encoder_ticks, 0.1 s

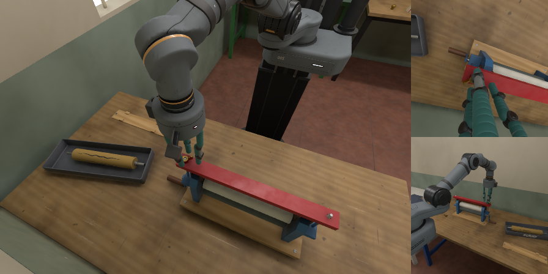R joints 24 -12 50 60 -23 84 80, 666 -155 242, 0 2 -100, -89 45 1, 37. Torso joints 825. Base. Camera 892 8 690, -54 -27 -80, -41 91 -2
2317,1915,2613,2730,1786,3003,2962,37,825,0,0,2048

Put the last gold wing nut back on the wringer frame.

2303,1908,2568,2725,1761,3066,2909,46,826,0,0,2048
